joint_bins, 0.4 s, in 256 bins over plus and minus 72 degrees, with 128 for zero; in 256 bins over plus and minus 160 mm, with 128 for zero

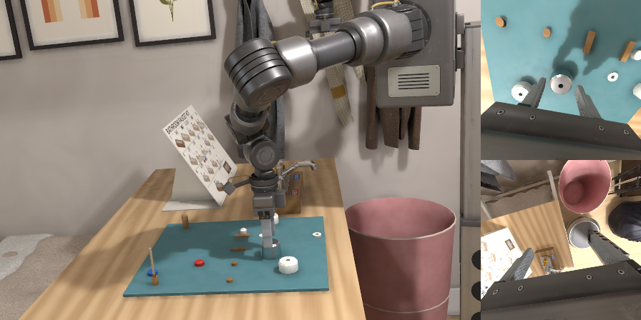R joints 151 56 -131 127 -83 32 -132, 380 -400 410, -1 0 -100, -97 -24 0, 110. L joints 86 59 -124 120 -57 -20 -21, 362 388 58, 0 0 -100, 23 -97 0, 57. Torso joints 916. Base. Camera -57 1492 575, 38 -89 -26, -92 -37 -10

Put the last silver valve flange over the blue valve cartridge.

127 129 128 129 129 126 129 255 122 126 127 123 134 126 124 133 133 128 128 128
